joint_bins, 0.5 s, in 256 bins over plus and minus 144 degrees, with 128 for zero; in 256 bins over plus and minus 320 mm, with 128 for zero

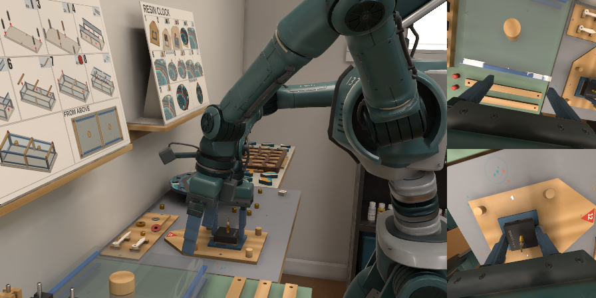R joints 85 0 -105 88 -94 75 -1, 384 77 35, 0 0 -100, 100 0 0, 55. L joints -20 132 -4 127 -77 38 41, 376 346 141, 20 -1 -98, 0 -100 1, 110. Torso joints 439. Base. Camera 149 1116 482, 23 -95 -22, -97 -24 2

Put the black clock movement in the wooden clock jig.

127 128 127 128 127 127 128 97 128 128 128 128 128 128 128 255 128 128 128 128
